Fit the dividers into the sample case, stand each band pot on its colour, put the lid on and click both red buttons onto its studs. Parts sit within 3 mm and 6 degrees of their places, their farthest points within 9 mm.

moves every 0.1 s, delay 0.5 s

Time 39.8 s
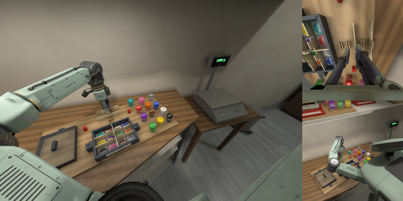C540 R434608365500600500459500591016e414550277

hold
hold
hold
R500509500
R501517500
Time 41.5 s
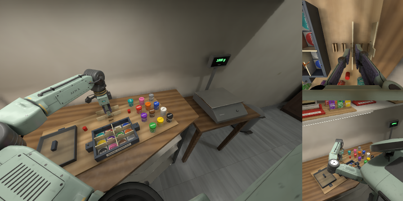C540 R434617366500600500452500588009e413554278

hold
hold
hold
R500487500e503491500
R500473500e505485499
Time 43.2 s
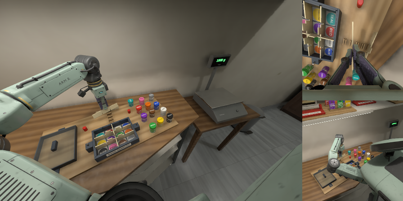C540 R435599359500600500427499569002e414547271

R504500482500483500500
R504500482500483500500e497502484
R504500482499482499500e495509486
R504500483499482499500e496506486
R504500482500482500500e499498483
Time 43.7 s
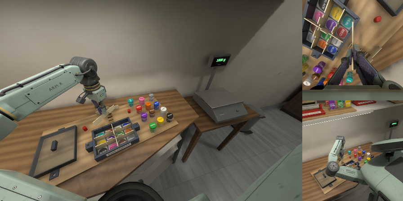C540 R437599349500600500408500540002e412547263

R504500482500483500500e501494482
R504500482500483500500
R504501482499482500500e499501485
R504501482499482500500e496509486
R503502483500482499500
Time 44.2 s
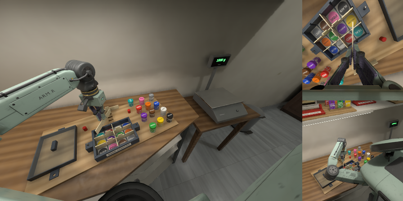C540 R440599339500600500400500507002e410547254

R503503483500482499500
R504503483500483500500
R503506485500486500500
R502508489499490500500
R501506495499494500500
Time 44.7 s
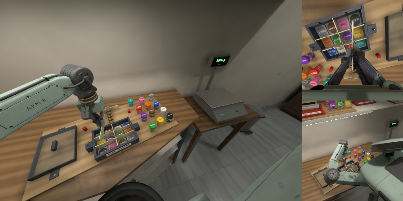C540 R442599329500600500404500474002e410548245

hold
hold
hold
hold
hold
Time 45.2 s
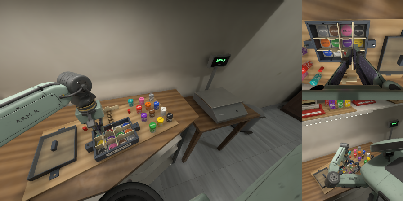C540 R443602322500600500412500452002e411547238

hold
R500506499
R500512499
R499516499
R500516500500501499500e498505499
R500517500
R500518500
R500519500
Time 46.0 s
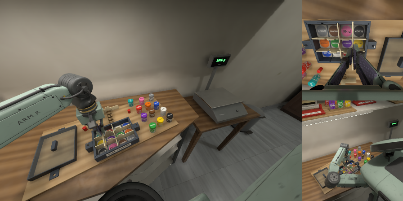C540 R443605322500600500412500452002e410548238

R500517500
hold
R500502500
hold
hold
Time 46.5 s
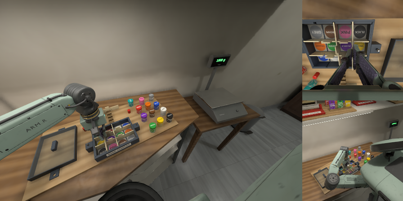C540 R443614322501600500412500453002e409552239

R500501500500500500510
hold
hold
hold
hold
hold
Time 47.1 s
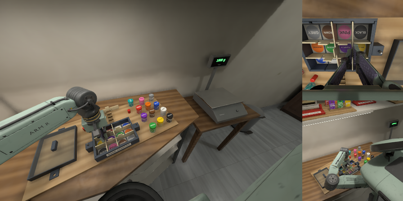C540 R443615322501600500412500453002e408553239

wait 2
R500489500
R500479501500501500500
R498477507500508500500e503490506
R496482515500515500500
R494488521500519500500
R494493525500520500500
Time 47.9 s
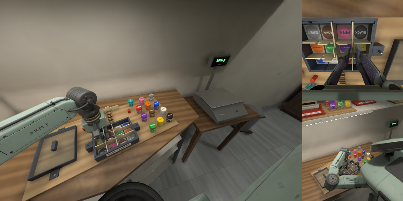C540 R443614322501600500412500453016e409552239

R494497525500519500500
R493498527500519500500
R492499527501519500500e500505524
R493500527501519501500
R493500526501519501500
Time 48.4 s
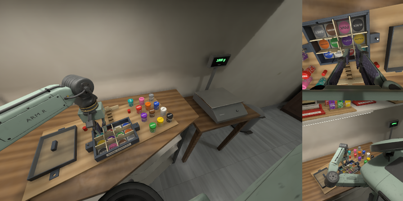C540 R441605329501600500403501474016e408551246

R494500526500519500500
R493500526500519500500
R493500526501519501500e504503523
R493500526501519501500e505501522
R493500527501520500500
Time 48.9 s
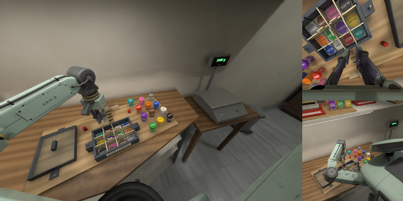C540 R437604344500600500401500510016e408555260

R493500526501519500500
R493500526501519501500
R494501526500519501500
R494503526500519500500e509502524
R493506526501519500500
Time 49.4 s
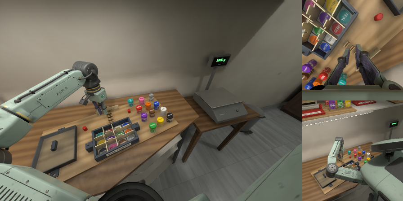C540 R433604358500600500411500545016e411558274

R493508524501519500500
R495511518501515501500
R497512512501511501500
R499508505
hold
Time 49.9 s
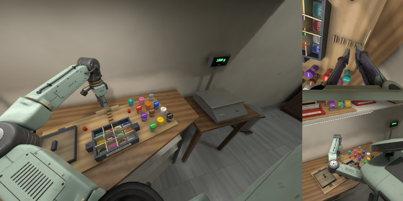C540 R430605372501600499433501574016e415560286

R500500500500500500500
R500500500
hold
hold
hold
